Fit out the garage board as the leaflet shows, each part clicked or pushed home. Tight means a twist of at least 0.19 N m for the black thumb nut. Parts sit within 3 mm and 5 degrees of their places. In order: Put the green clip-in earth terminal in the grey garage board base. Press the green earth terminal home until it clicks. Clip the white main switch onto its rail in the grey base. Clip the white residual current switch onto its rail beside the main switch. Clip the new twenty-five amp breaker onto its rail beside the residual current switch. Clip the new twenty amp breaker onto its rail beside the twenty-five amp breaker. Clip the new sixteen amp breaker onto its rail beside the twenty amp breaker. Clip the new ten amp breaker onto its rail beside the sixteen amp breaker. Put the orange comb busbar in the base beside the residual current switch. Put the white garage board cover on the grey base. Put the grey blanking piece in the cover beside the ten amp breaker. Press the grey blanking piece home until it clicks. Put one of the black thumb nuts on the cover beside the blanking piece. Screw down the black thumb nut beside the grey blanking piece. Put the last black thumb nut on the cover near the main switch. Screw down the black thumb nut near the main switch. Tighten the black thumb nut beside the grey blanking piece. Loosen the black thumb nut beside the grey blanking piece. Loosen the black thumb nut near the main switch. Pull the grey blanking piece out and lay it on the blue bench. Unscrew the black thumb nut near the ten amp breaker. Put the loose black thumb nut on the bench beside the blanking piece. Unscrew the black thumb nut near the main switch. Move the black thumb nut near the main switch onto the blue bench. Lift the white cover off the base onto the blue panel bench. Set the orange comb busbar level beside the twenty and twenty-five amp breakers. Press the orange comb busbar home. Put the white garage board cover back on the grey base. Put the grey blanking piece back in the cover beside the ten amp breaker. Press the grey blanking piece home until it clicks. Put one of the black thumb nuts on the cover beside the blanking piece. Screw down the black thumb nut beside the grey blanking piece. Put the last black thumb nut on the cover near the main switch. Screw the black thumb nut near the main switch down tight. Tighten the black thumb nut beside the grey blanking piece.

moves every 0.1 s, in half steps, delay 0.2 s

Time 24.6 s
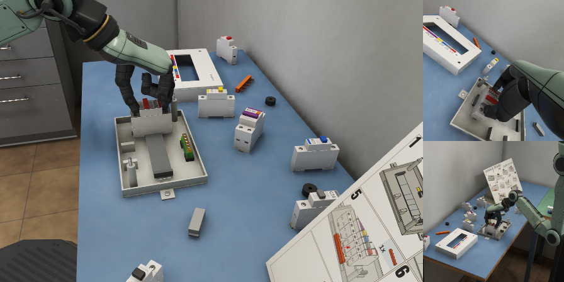C538 R471593398501600501596498527024t519526648i520584650m508554576r486552568e362562394

hold
R497532500t501514498i502487497
R497526500t500503500i500497500
R498520501498500501500t500499500i500501500
R500514500
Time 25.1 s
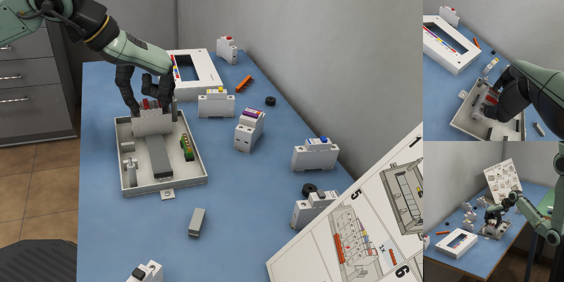C538 R471593398501600502596499527024t519526648i520584650m508554576r486552568e362562394

R500508500t500499500i500502500
R499502498t500499500
R500496500t500496500i500505500
R500492500t500492500i500510500m500499505r500498504
R500480500t500490500i500512500m500498508r500497507
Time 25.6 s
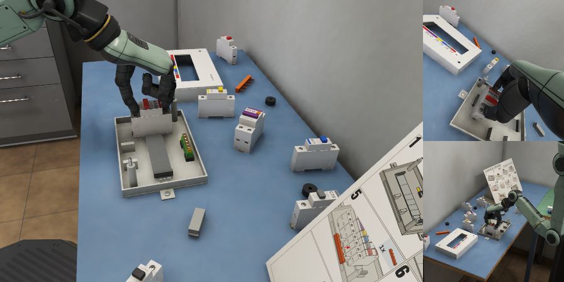C538 R471592398500600501596499527028t519523648i520586650m508554576r486552568e362562394

R504468499500498500500t500491500i500510500m500498509r500497508
R534464497500484500500t500496500i500505500m500500507r500499507
R569466495500468500500m500500506r500500505
R590476492498458501500t500501500r500500503
R597484492498456501500m500500502
